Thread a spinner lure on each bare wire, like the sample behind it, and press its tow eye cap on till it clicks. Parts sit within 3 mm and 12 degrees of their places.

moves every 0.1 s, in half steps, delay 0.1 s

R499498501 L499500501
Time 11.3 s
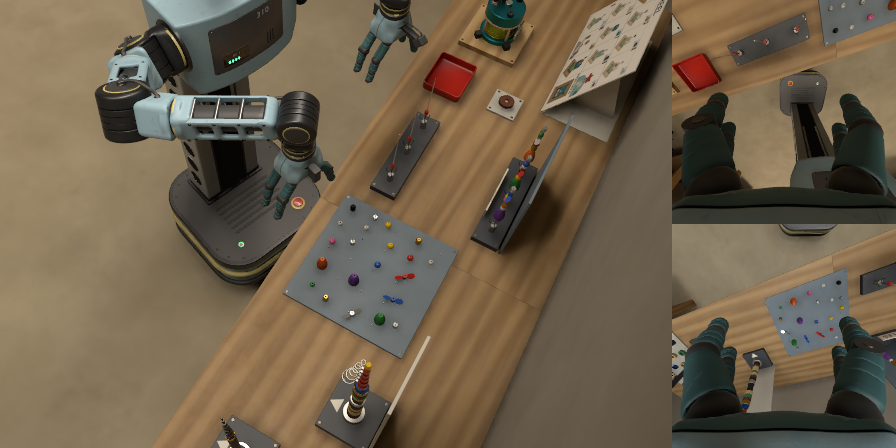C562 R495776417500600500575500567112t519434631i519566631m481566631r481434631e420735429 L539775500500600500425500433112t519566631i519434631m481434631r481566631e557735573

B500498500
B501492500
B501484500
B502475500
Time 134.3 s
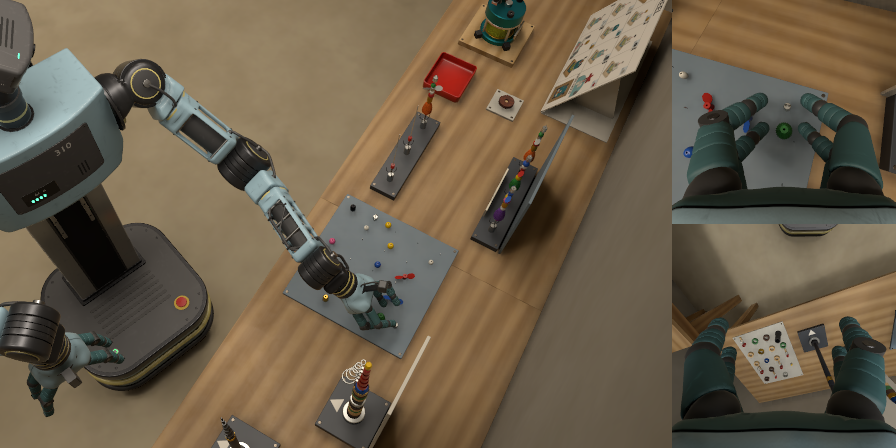C562 R407776325500600500574500567112t519434631i519566631m481566631r481434631e332735337 L544848382569571485479500402033t519525631i519475632m481475631r481525631e463813454

L498532502
L498528502
L498520502
L498512502
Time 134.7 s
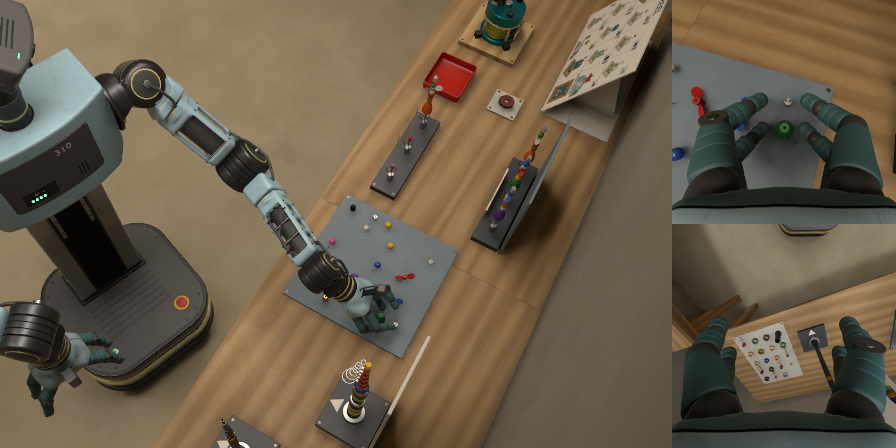C562 R407776325500600500574500567112t519434631i519566631m481566631r481434631e332735337 L544854382569571485479500402033t519525631i519475632m481475631r481525631e462814453

L498506502
hold
hold
hold
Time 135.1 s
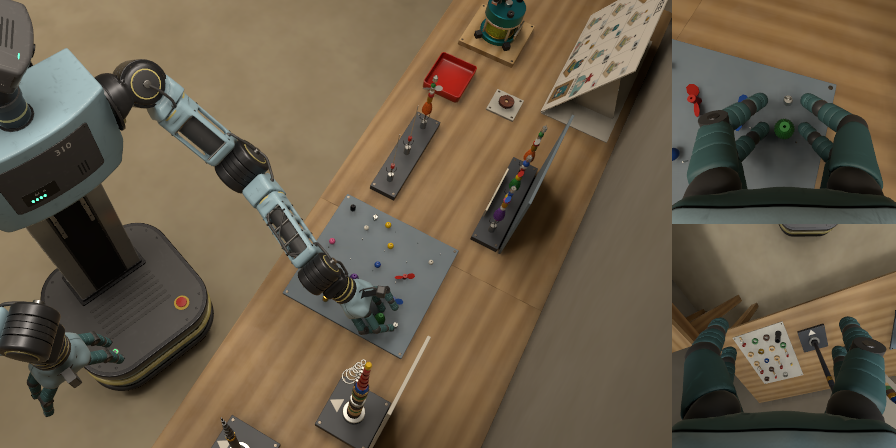C562 R407776325500600500574500567112t519434631i519566631m481566631r481434631e332735337 L544855382569571485479500402033t519525631i519475632m481475631r481525631e461814453

Lt500494500i500506500m500505500r500495500
hold
Lt500494500i500506500m500505500r500495500
Lt500494500i500507500m500505500r500495500
Lt500494500i500506500m500505500r500495500
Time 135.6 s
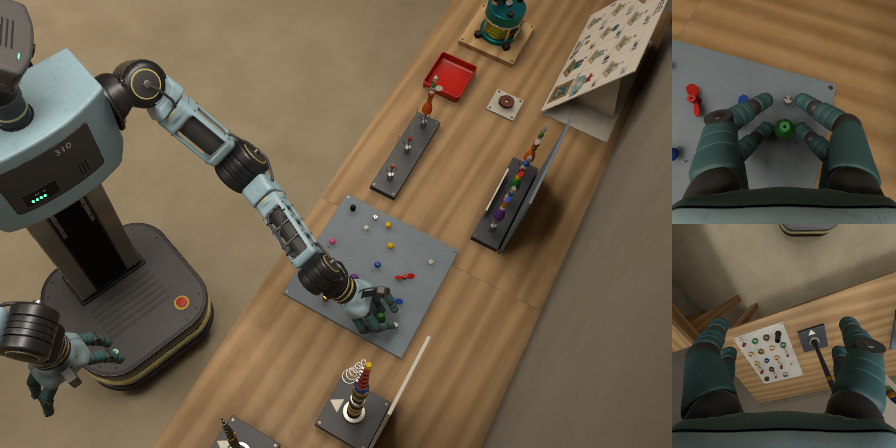C562 R407776325500600500574500567112t519434631i519566631m481566631r481434631e332735337 L544855382569571485479500402021t519518631i519481632m481480631r481520631e461814453

Lt500494500i500506500m500505500r500495500
Lt500494500i500507500m500499500r500500499
Lt500494500i500506500m500499500r500500499
Lt500494500i500507500
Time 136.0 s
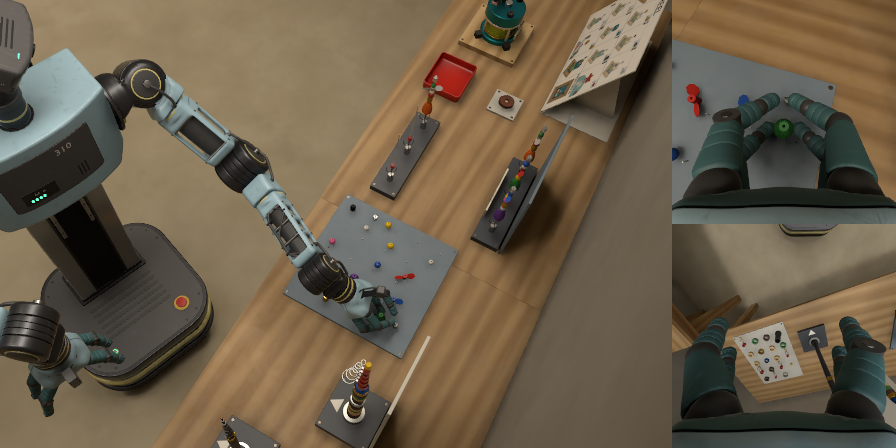C562 R407776325500600500574500567112t519434631i519566631m481566631r481434631e332735337 L544855382569571485479500402006t519511631i519489632m481481632r481519631e461814453

Li500504499m500502499
Lt500497498i500505497m500507498r500494499
Lt500495497i500509495m500512496r500489497
Lt500498498i500505497m500506498r500494498
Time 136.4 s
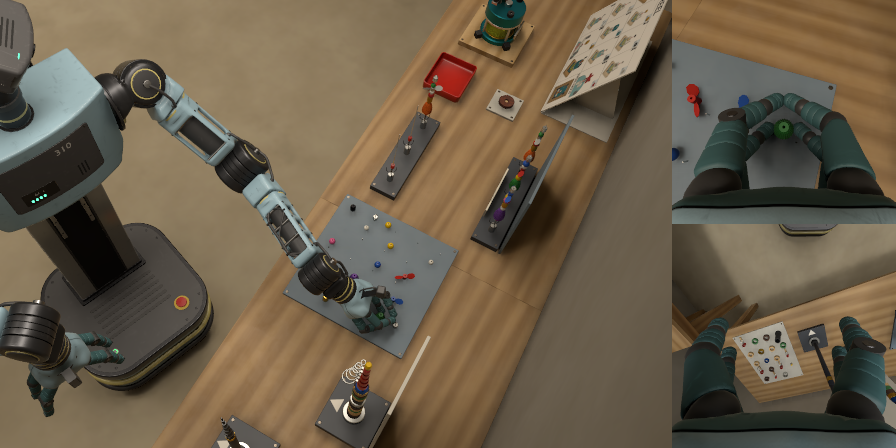C562 R407776325500600500574500567112t519434631i519566631m481566631r481434631e332735337 L544855382569571485479500402000t519506631i519493631m481482631r481518631e461814453

Lt500499500i500503499r500496499
Lt500499500i500503499m500504499
Lt500499499
hold
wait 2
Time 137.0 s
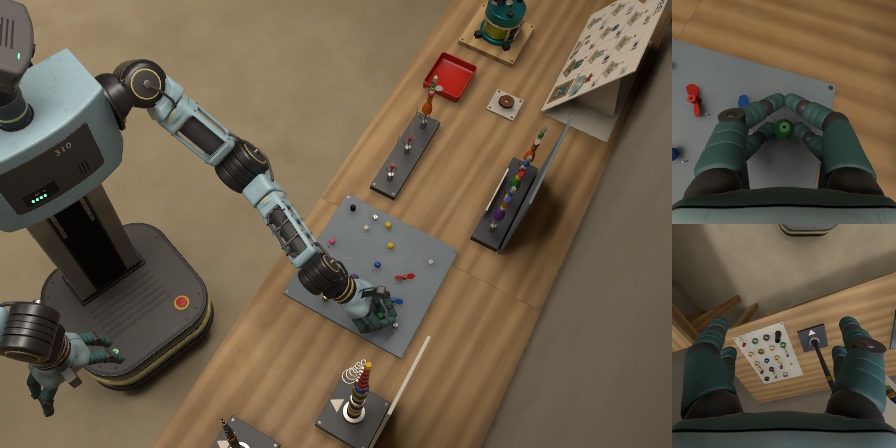C562 R407776325500600500574500567112t519434631i519566631m481566631r481434631e332735337 L544855382569571485479500402000t519507630i519494631m481483631r481518631e461814453

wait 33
L498496502
L498488502
L498476502
L499456506
L499434514
L502414535500504498500e521490540
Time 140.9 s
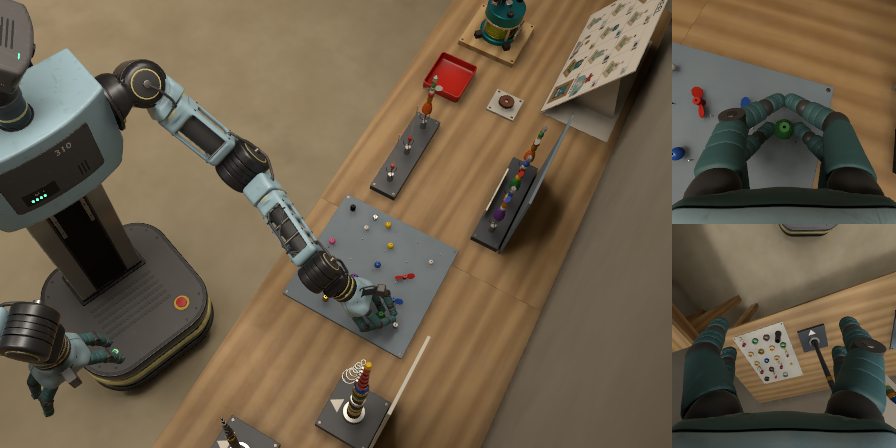C562 R407776325500600500574500567112t519434631i519566631m481566631r481434631e332735337 L544852382569571485479500402000t519507630i519494631m481483631r481518631e462814453

L504402558500508498500e527488564
L508400581500512500500
L509406595500514500500
L511412606500516500500
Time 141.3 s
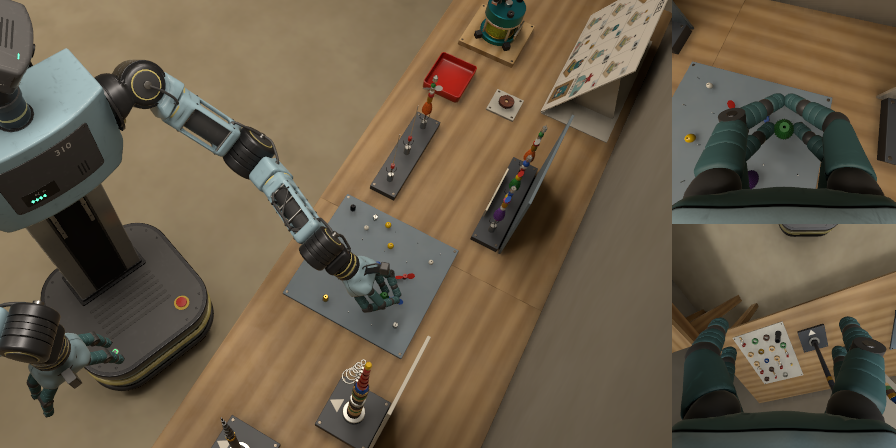C562 R407776325500600500574500567112t519434631i519566631m481566631r481434631e332735337 L544837390569571483475500403000t519507630i519494631m481483631r481518631e466812463

L510420610500516500500
L511426616500514500500
L511432618500514500500
L512436622502514500500
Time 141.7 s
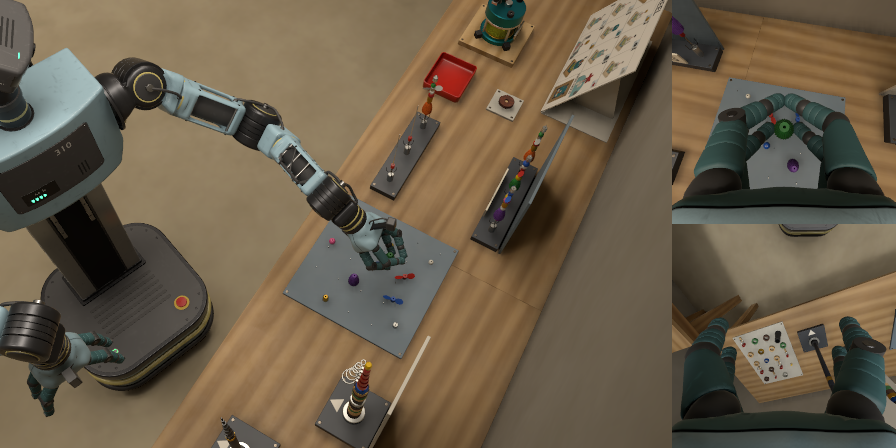C562 R407776325500600500574500567112t519434631i519566631m481566631r481434631e332735337 L546824407567571476467500406000t519507630i519494631m481483631r481518631e468809480

L512440622502516500500e493456606
L512442624502516500500
L512444624500516500500
L512446624500514500500
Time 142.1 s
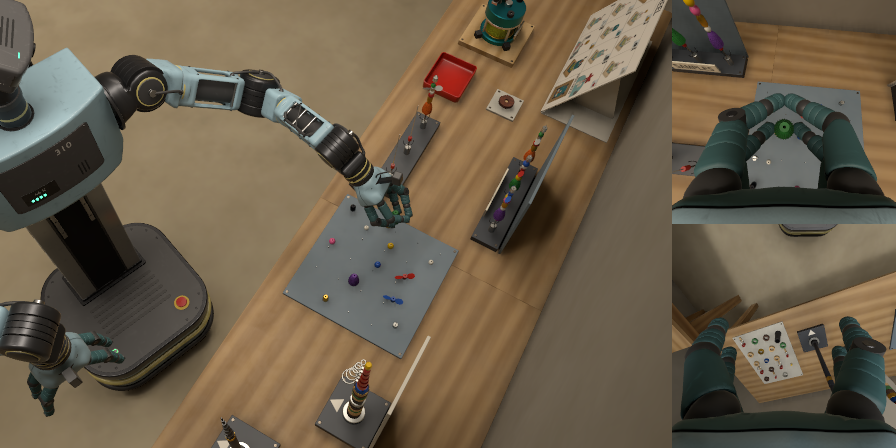C562 R407776325500600500574500567112t519434631i519566631m481566631r481434631e333735337 L549813430564571470458500409000t519507630i519494631m481483631r481518631e466801502

L512450626500514500500
L513454628500514500500
L513458630502514500500
L515462631502514500500
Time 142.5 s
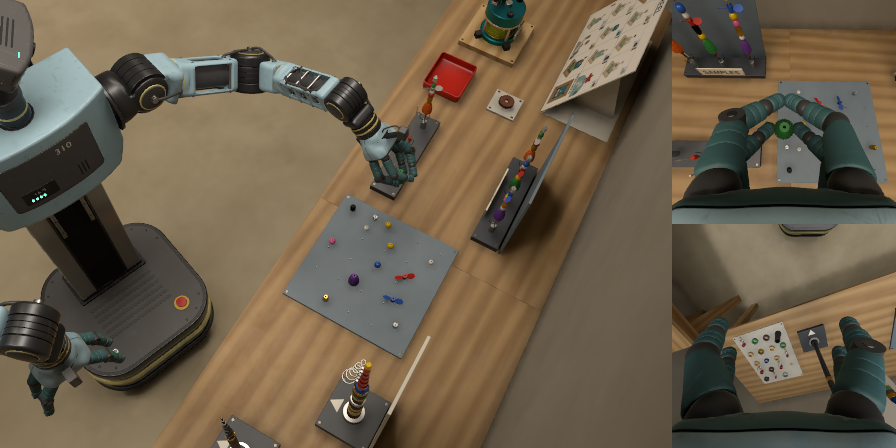C562 R407776325500600500574500567112t519434631i519566631m481566631r481434631e333735337 L551805451561570464450499414000t519507630i519494631m481483631r481518631e461801510

L515466631502514500500
L514470633500514500500
L516474633500514500500
L516482633500512500500
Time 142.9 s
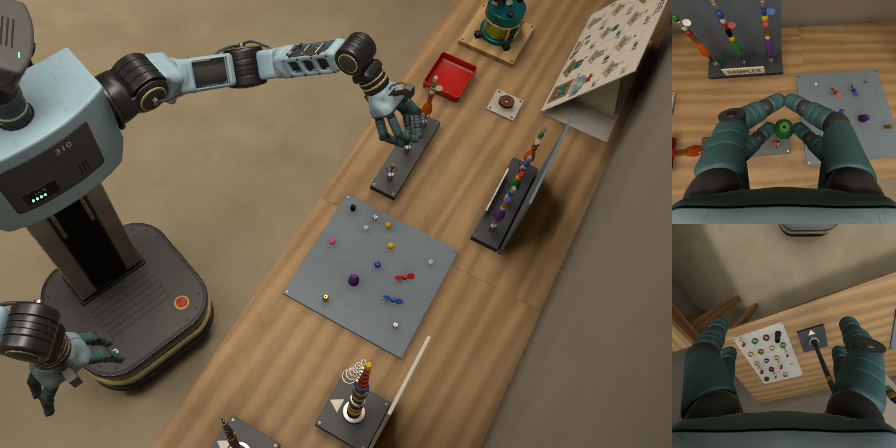C562 R407776325500600500574500567112t519434631i519566631m481566631r481434631e333735337 L554800469558571460443500418000t519507630i519494631m481483631r481518631e460801512

L517490629502510500500
L516502613502506500500
L514512590
L512518557
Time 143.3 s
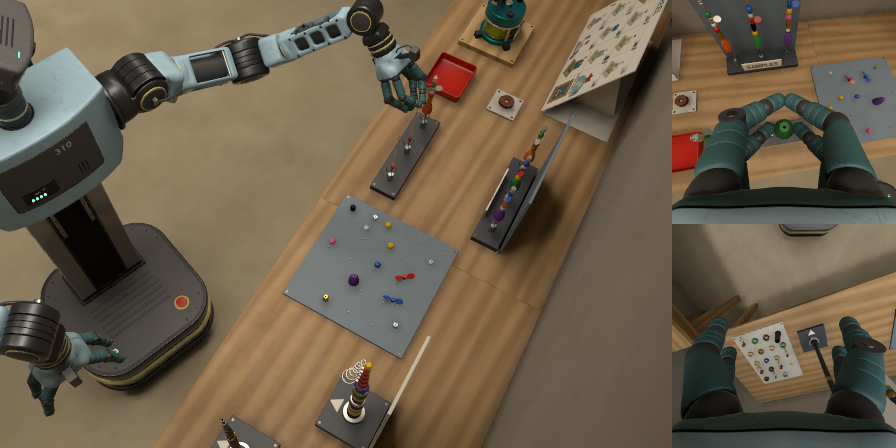C562 R407776325500600500574500567112t519434631i519566631m481566631r481434631e333735337 L557798491555571455437499422000t519507630i519494631m481483631r481518631e460797514

L506518532
L504512513
L499506506
hold
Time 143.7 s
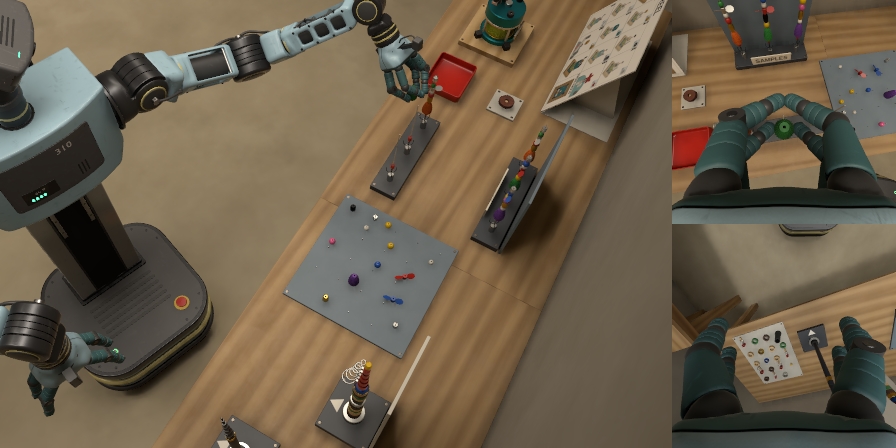C562 R407776325500600500574500567112t519434631i519566631m481566631r481434631e333735337 L559801498555571455437500422000t519507630i519494631m481483631r481518631e461796514

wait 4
L496498499
L494496497
hold
L496498499
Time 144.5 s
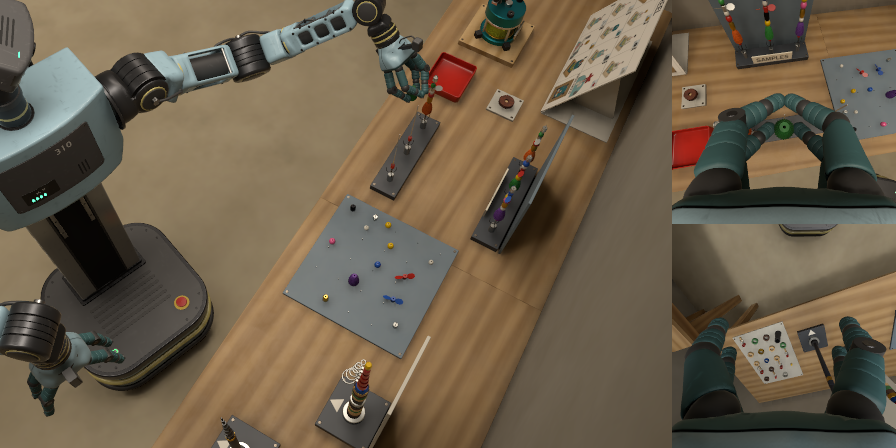C562 R407776325500600500574500567112t519434631i519566631m481566631r481434631e333735337 L559801498555571456437500422000t519507630i519494631m481483631r481518631e461796514

hold
hold
hold
hold
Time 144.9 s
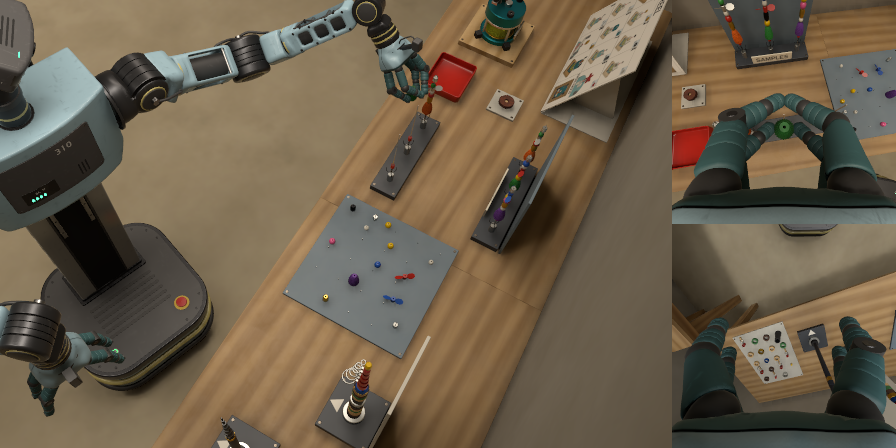C562 R407776325500600500574500567112t519434631i519566631m481566631r481434631e333735337 L559801498555571456438500422000t519507630i519494631m481483631r481518631e461796514

L503498492
L510498488
L517500483
L519502483
L515506486
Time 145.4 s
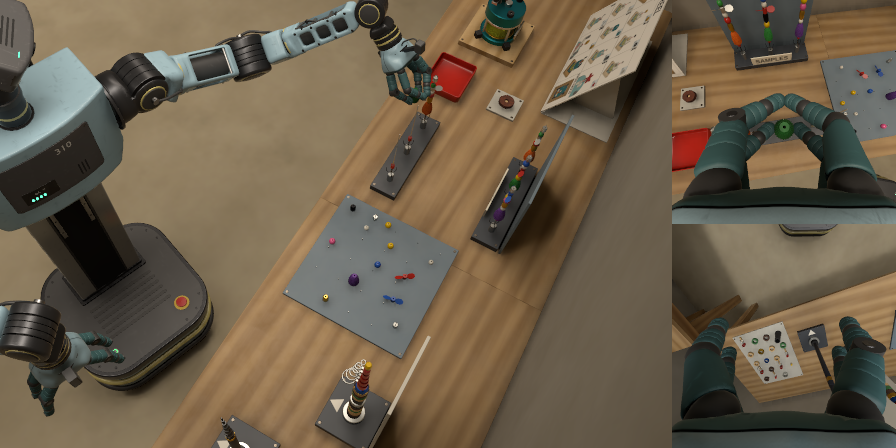C562 R407776325500600500574500567112t519434631i519566631m481566631r481434631e333735337 L560801496555571456437500422000t519507630i519494631m481483631r481518631e462795514

L508506491
L503506496
L498504500
L496506499
